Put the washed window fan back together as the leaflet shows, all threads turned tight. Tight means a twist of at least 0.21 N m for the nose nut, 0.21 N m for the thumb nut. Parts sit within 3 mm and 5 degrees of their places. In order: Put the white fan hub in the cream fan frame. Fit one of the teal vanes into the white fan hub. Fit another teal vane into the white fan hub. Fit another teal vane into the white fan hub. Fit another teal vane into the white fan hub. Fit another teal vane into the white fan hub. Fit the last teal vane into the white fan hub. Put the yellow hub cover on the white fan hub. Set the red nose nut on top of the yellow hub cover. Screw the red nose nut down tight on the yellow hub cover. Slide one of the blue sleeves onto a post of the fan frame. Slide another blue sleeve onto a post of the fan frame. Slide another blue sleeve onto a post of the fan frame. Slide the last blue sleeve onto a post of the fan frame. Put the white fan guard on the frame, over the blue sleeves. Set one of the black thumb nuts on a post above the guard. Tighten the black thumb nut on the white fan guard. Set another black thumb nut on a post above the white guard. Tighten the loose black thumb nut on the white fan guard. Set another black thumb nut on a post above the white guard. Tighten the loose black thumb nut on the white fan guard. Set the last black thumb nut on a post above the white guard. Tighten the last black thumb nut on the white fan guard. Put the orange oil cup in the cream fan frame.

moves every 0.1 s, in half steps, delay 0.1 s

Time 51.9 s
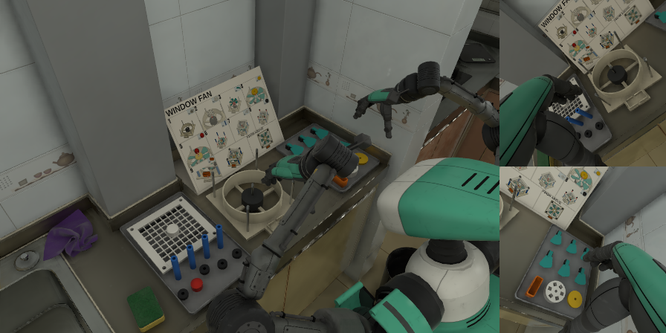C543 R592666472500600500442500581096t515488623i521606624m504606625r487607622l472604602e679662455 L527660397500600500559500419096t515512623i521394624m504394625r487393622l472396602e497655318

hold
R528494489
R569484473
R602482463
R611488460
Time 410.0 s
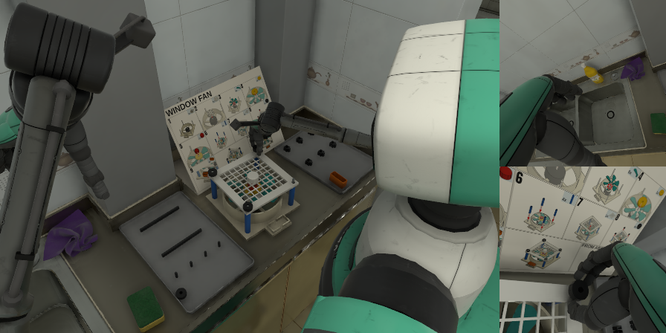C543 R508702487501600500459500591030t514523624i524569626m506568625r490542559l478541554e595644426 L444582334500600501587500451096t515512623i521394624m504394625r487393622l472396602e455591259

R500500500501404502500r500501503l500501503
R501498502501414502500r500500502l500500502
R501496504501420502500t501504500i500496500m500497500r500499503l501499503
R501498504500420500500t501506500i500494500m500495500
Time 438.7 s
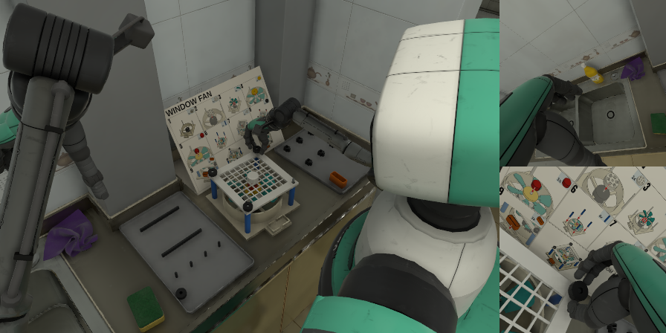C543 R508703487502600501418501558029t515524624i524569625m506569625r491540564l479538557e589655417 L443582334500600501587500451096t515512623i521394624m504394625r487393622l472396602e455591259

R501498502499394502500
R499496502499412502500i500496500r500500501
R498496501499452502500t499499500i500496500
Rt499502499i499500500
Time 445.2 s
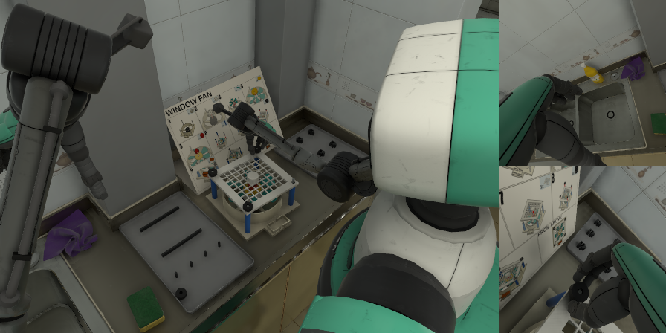C543 R508703487500600500544500590028t514523625i524566626m506567626r490541556l478542551e562660407 L443583334500600501587500451096t515512623i521394624m504394625r487393622l472396602e455591259

R502496499502390499500t500500499i500503500r500500503
R500496500502390499500r500499504l501498505
R498498499500390500500t500501500r500499507l500499503
R498498499501390502500l501498505
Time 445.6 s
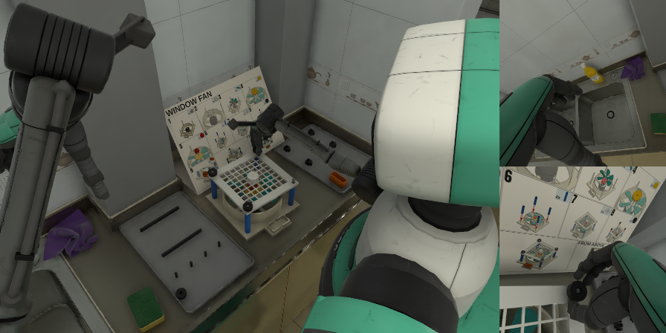C543 R508703487501600500476500597030t515523624i524569626m506569626r490541560l478540554e577662408 L444582334500600501587500451096t515512623i521394624m504394625r487393622l472396602e455591259

R500498500501392502500t500504501i500494500m500495500r500500505l501499505
R500496500501392502500t500506500i500493500m500494500
R501496502501408502500t500506500i500493500m500494500
R501496502501450502500t500506499i500498499m500499499
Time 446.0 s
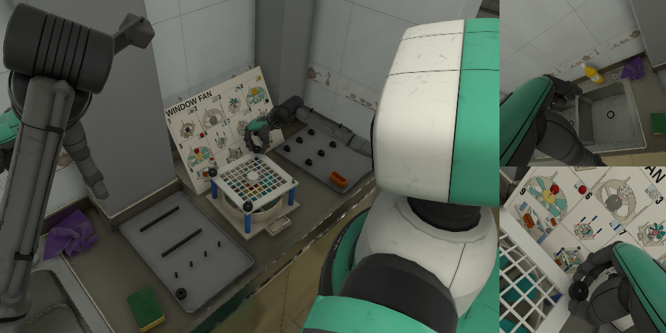C543 R508703487501600501415501552023t515527625i524564626m506565626r490540566l479539559e590655417 L444582334500600501587500451096t515512623i521394624m504394625r487393622l472396602e455591259

R501498502499484502500t500511497i499493498m500495498r500500499l500500499
R500498500t501523492i498488496m500489495r500500497l500500497
R500496500501510502500t503533487i497482494m500484493
R500496500500532500500t503532487r500500497l501500497
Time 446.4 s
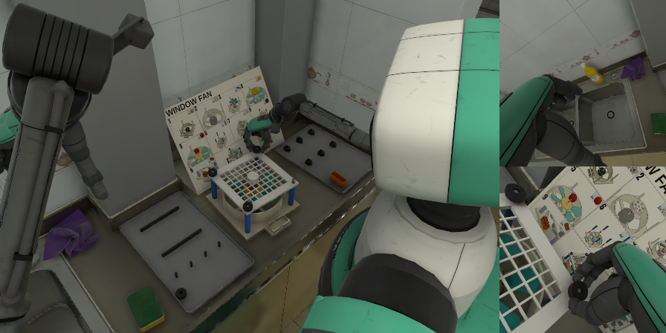C543 R508703487500600500409500540019t515529624i525563626m506564625r490540564l479539558e591652420 L443583334500600501587500451096t515512623i521394624m504394625r487393622l472396602e455591259

R498496501500550500500t503532487i496482494m499484493r500500497l501501498
R500496500500558500500l501501498
R501496502501558502500i496484494r500500497l500500498
R501496502501558502500
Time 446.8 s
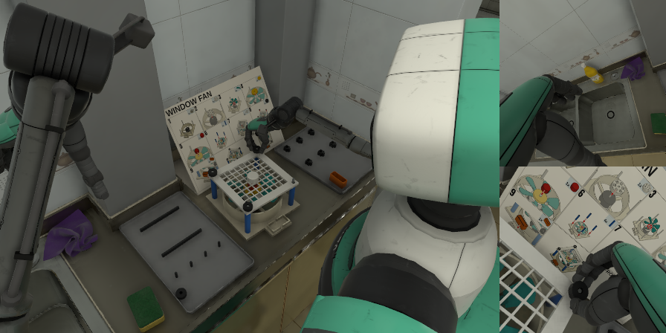C543 R508703487500600500432500574018t513529624i524562626m506563625r490540560l479540555e590657415 L443583334500600501587500451096t515512623i521394624m504394625r487393622l472396602e455591259

R501496502500558500500t506532487r500501497l500500498
R501498502500558500500
R501498502500558500500
R502498501500556500500r499501498l500501499
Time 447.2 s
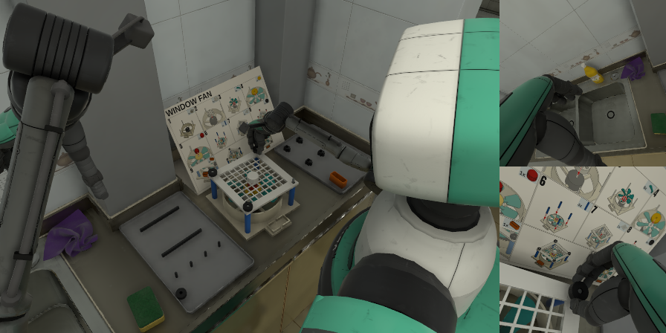C543 R507703487499600500464499593018t513529624i524562626m506563625r490541558l479540553e585660411 L443583334500600501587500451096t515512623i521394624m504394625r487393622l472396602e455591259

R502498501499556498500
R502498501499558498500
R502498501500550500500r500501499l500501499
R502498501500526500500t508533487
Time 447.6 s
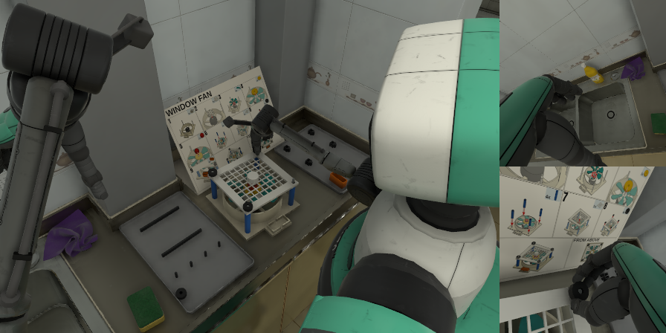C543 R507703487500600500504500600018t512529624i524561626m506564625r490542557l478541552e575662408 L443583334500600501587500451096t515512623i521394624m504394625r487393622l472396602e455591259

R504498501499508498500
Rt510533487
hold
R504498501500504500500
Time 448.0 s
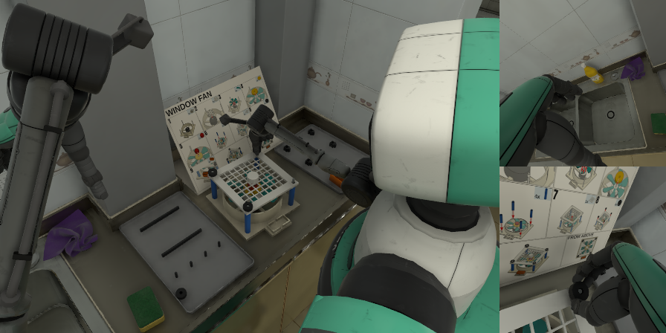C543 R507703487500600500511500599018t512529624i524561626m506564625r490542556l478542551e571662407 L443583334500600501587500451096t515512623i521394624m504394625r487393622l472396602e455591259

R504498501500516500500
R504498501500526500500t510533486r500501500
R502498501500530500500
R502498501500530500500
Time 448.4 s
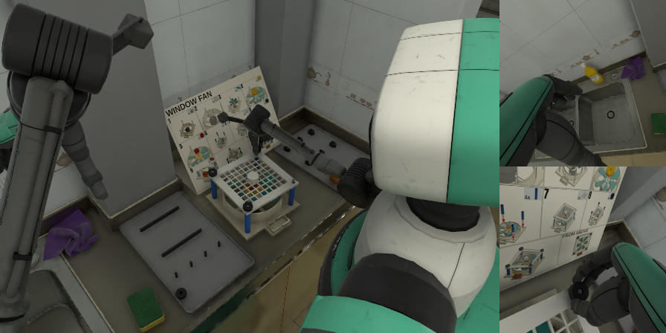C543 R507703487500600501527500596018t512529624i524561626m506563625r490543556l478542551e567662407 L443583334500600501587500451096t515512623i521394624m504394625r487393622l472396602e455591259

R504498501500530500500
R504500501500532500500t512533486
R504500501499532498500
R504500501498530499500
